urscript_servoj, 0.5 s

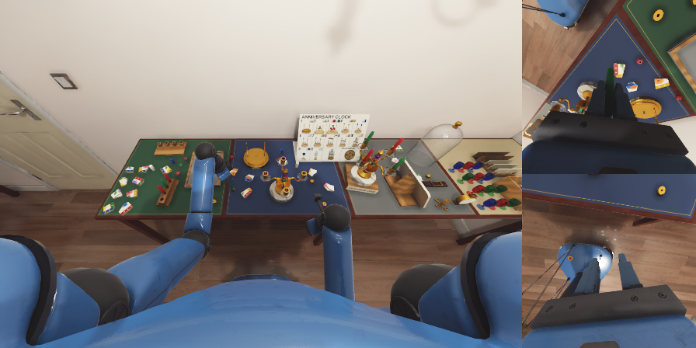R joints -1 -19 141 0 -111 163, 328 -211 994, 19 1 -98, 30 -95 5, 35. L joints -2 20 96 18 -112 -46, 549 135 995, 3 -28 -96, 83 55 -13, 18. Torso joints 766. Base. Head -1 54. Camera 102 -1 1682, 58 -1 -81, -1 -100 0
servoj([-0.0129, -0.3302, 2.4662, 0.0086, -1.9423, 2.8461]) # right
rq_move(160) # right
servoj([-0.0393, 0.3546, 1.6725, 0.3059, -1.9633, -0.8046]) # left
rq_move(205) # left
set_torso([0.766])
set_base([0.000, 0.000, 0.0000])
set_head([-0.0101, 0.9497])

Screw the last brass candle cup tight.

servoj([0.0009, -0.3518, 2.4771, 0.0013, -1.9449, 2.8486]) # right
servoj([-0.3259, 0.4177, 1.6756, 0.3098, -1.9442, -0.8107]) # left
rq_move(223) # left
set_base([0.000, 0.000, -0.0001])
